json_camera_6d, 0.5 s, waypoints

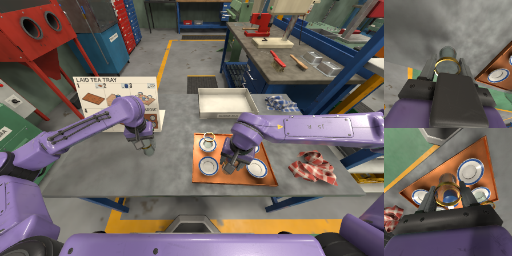R 148 137 495, -1 64 77, -92 -30 24, 53. L -197 75 557, 0 64 77, 99 -13 11, 53. Base. Head 0 50. Camera 1393, 0 -64 -77
{"right": {"position": [0.148, 0.137, 0.495], "rotation": [-0.381, 0.710, -0.593, -0.925, -0.297, 0.238], "gripper": 0.053}, "left": {"position": [-0.197, 0.075, 0.557], "rotation": [-0.170, -0.756, 0.632, 0.985, -0.127, 0.113], "gripper": 0.053}, "base": [0.000, 0.000, 0.000], "head": [0.002, 0.872]}

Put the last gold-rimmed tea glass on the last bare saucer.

{"right": {"position": [0.275, 0.131, 0.506], "rotation": [-0.507, 0.659, -0.555, -0.862, -0.390, 0.324], "gripper": 0.051}, "left": {"position": [0.028, 0.106, 0.528], "rotation": [-0.006, -0.765, 0.644, 1.000, -0.007, 0.000], "gripper": 0.052}, "base": [0.000, 0.000, 0.000], "head": [0.003, 0.872]}
